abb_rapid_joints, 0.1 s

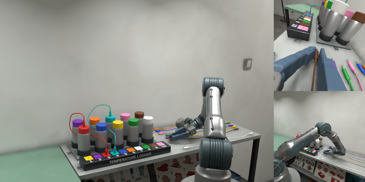R joints 52 52 88 55 87 31, 507 -285 35, 40 83 -40, 91 -41 5, 11. Torso joints 18. Base. Camera -543 979 691, 72 -66 -22, -67 -74 3
MoveAbsJ [52.3,52.4,88.0,55.0,87.1,31.4], vmax, fine, tool0;
g_MoveTo 11.3;
Set_torso [18.3];
Set_base [0.0,0.0,0.0];

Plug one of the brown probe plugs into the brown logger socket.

MoveAbsJ [49.4,45.6,88.2,47.0,87.1,33.2], vmax, fine, tool0;
g_MoveTo 0.0;
Set_base [-0.1,0.1,0.0];
